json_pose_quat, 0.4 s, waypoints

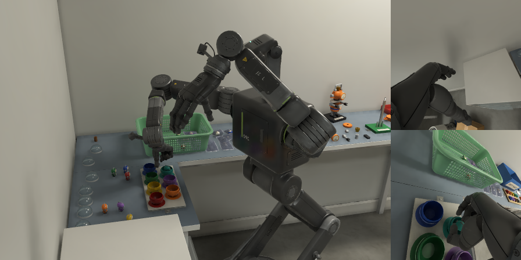R 302 -354 61, 0 0 -100, -75 -66 0, 12, tips 18 28 107, 17 66 107, 6 44 74, -10 40 65, -21 39 60. L 484 198 516, 0 0 -100, -100 0 0, 96, tips 15 12 123, 21 -106 124, 4 -106 125, -13 -107 122, -28 -104 102. Base. Camera 1013 1034 952, -49 -76 -42, -84 54 0
{"right": {"position": [0.302, -0.354, 0.061], "rotation": [0.001, -0.910, 0.414, 0.002], "gripper": 0.012, "thumb": [0.018, 0.028, 0.107], "index": [0.017, 0.066, 0.107], "middle": [0.006, 0.044, 0.074], "ring": [-0.010, 0.040, 0.065], "little": [-0.021, 0.039, 0.060]}, "left": {"position": [0.484, 0.198, 0.516], "rotation": [0.001, 0.707, -0.707, 0.000], "gripper": 0.096, "thumb": [0.015, 0.012, 0.123], "index": [0.021, -0.106, 0.124], "middle": [0.004, -0.106, 0.125], "ring": [-0.013, -0.107, 0.122], "little": [-0.028, -0.104, 0.102]}, "base": [0.000, 0.000, 0.000]}

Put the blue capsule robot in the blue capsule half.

{"right": {"position": [0.334, -0.383, 0.062], "rotation": [0.000, -0.980, 0.201, -0.002], "little": [-0.021, 0.039, 0.059]}, "left": {"position": [0.484, 0.198, 0.517], "rotation": [0.002, 0.708, -0.707, 0.000]}}
